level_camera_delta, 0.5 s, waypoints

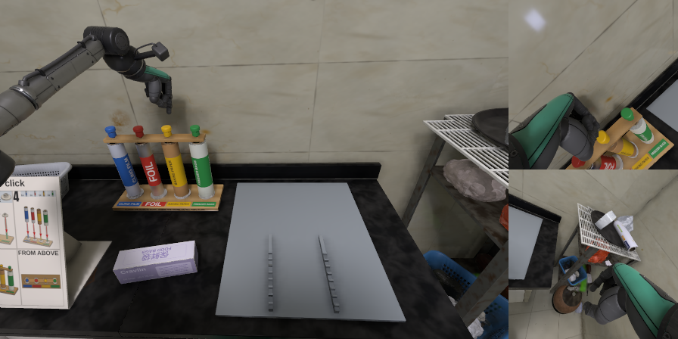R 425 229 105, 0 100 0, 55 0 84, 11, tips 14 28 124, 15 65 125, 7 44 74, -10 41 66, -22 39 60. L -248 244 662, 4 100 6, -23 7 -97, 0, tips 22 -45 81, 17 -48 125, 6 -44 74, -10 -40 66, -22 -39 60. Base. Head 25 30. Camera 1360, -2 56 83, 100 4 0

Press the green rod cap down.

R500500500500500500501t499500500i500500501m500500500r500500499l500500500 L551502494522526485500t499500499i500501500m500500500r500500500l500500500 B500500500
